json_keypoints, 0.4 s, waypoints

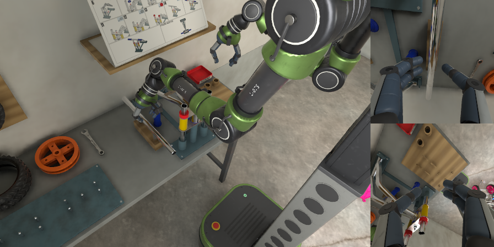R 464 -110 283, 0 0 -100, -76 -65 0, 43, tips 0 -31 146, 12 30 147, -12 30 147. L 548 246 132, 11 0 -99, 9 100 0, 38, tips 0 28 145, 12 -27 147, -12 -27 147. Base. Camera -62 656 960, 44 -46 -77, -69 -72 4
{"right": {"points": [464.3, -110.7, 403.1, 488.5, -89.6, 283.2, 440.4, -130.7, 283.0], "thumb": [0.0, -30.7, 145.5], "index": [11.5, 29.6, 147.1], "middle": [-11.5, 29.7, 146.8]}, "left": {"points": [534.9, 246.6, 251.5, 550.0, 274.8, 132.3, 545.1, 217.2, 132.1], "thumb": [0.0, 28.1, 145.3], "index": [11.5, -26.8, 146.8], "middle": [-11.5, -26.9, 146.8]}, "base": [0.0, 0.0, 0.000]}

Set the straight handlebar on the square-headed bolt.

{"right": {"points": [464.0, -110.7, 402.5, 488.0, -89.7, 282.6, 440.2, -130.6, 282.4], "thumb": [0.0, -30.8, 145.5], "index": [11.5, 29.7, 147.0], "middle": [-11.5, 29.8, 146.8]}, "left": {"points": [537.3, 248.4, 215.6, 552.0, 270.8, 96.3, 548.0, 225.0, 96.1], "thumb": [0.0, 22.2, 144.8], "index": [11.5, -20.1, 146.3], "middle": [-11.5, -19.1, 146.4]}, "base": [0.1, 0.0, 0.000]}
